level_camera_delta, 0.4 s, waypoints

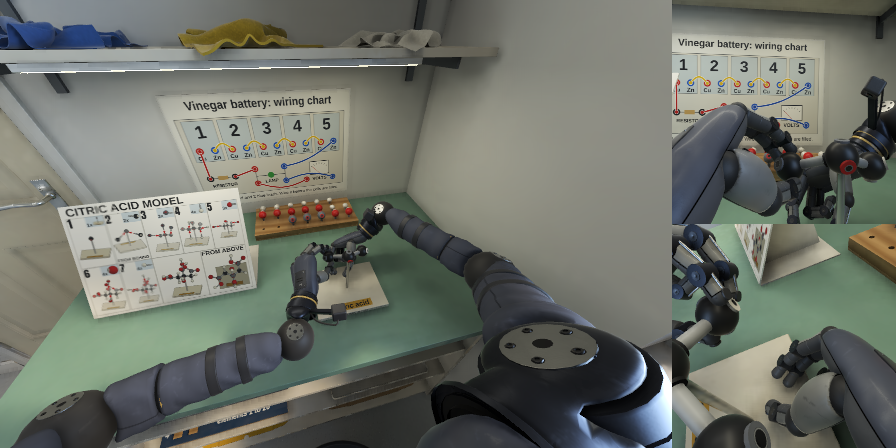R 11 546 439, -16 69 -71, -92 15 35, 21, tips 15 29 125, 24 66 125, 6 64 125, -10 40 66, -21 39 60. L -22 449 408, 45 44 78, 41 67 -61, 22, tips 14 -27 124, 24 -65 126, 5 -64 125, -10 -43 56, -22 -42 51. Base. Head -30 39. Camera 582, 0 63 77, 100 0 0

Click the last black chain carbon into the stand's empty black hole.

R500513499499499497512t500500500i500500500m498523506r500500501l500500500 L513497498500501500485t507469488i498518494m500515493r500500500l500500500 B500500500
